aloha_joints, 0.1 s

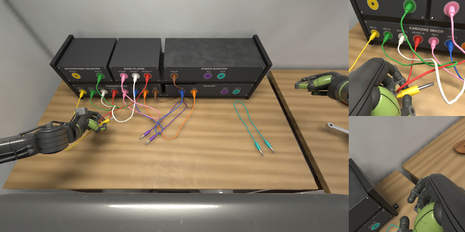R joints 73 99 -84 120 -129 38 -62, 461 -430 263, 54 52 -66, 56 -81 -18, 14, tips 17 26 106, 17 67 108, 6 43 74, -10 40 66, -22 39 59. L joints 62 83 -104 130 7 -43 133, 385 284 100, 23 -48 -85, -84 -54 8, 0, tips 17 -36 106, 19 -57 108, 7 -45 62, -10 -44 55, -22 -43 50. Torso joints 446. Base. Head 0 58. Camera 89 -1 640, 53 0 -85, 0 -100 0
[1.078, 1.451, -1.808, 2.269, 0.117, -0.755, 2.320, 0.00, 0.017, -0.036, 0.106, 0.019, -0.057, 0.108, 0.007, -0.045, 0.062, -0.010, -0.044, 0.055, -0.022, -0.043, 0.050, 1.281, 1.726, -1.471, 2.094, -2.247, 0.656, -1.081, 0.15, 0.017, 0.026, 0.106, 0.017, 0.067, 0.108, 0.006, 0.043, 0.074, -0.010, 0.040, 0.066, -0.022, 0.039, 0.059, 0.446, 0.000, 0.000, 0.000, 0.002, 1.017]

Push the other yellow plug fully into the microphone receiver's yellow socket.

[1.110, 1.464, -1.745, 2.248, 0.266, -0.912, 2.409, 0.00, 0.022, -0.065, 0.083, 0.026, -0.029, 0.085, 0.007, -0.046, 0.062, -0.010, -0.043, 0.055, -0.022, -0.043, 0.050, 1.280, 1.725, -1.471, 2.094, -2.247, 0.657, -1.081, 0.15, 0.017, 0.027, 0.107, 0.017, 0.067, 0.108, 0.006, 0.044, 0.074, -0.010, 0.041, 0.066, -0.021, 0.039, 0.060, 0.446, 0.000, 0.000, 0.000, 0.002, 1.017]
